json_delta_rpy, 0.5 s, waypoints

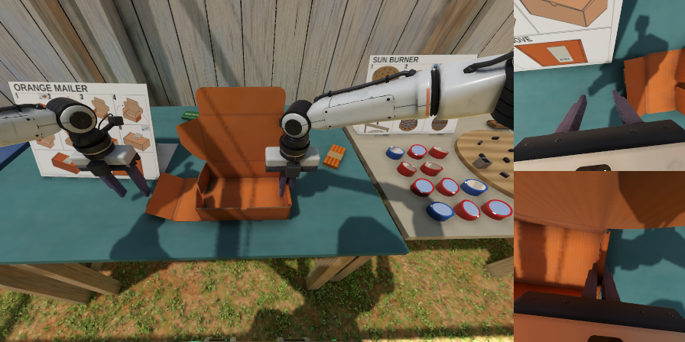R 491 -86 29, 1 0 -100, 2 -100 0, 9. L 483 370 39, 0 0 -100, 2 -100 0, 62. Base. Head 0 48. Camera 148 0 505, 67 0 -74, 0 -100 0

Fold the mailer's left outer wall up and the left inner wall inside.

{"right": {"position": {"x": -0.3, "y": -0.5, "z": -4.8}, "rotation": {"roll": 0.0, "pitch": 0.8, "yaw": 0.0}, "grip": 0.00}, "left": {"position": {"x": 1.7, "y": -54.7, "z": 0.9}, "rotation": {"roll": -14.5, "pitch": -0.5, "yaw": 0.2}, "grip": 0.55}, "head": {"pan": -0.1, "tilt": -0.1}}
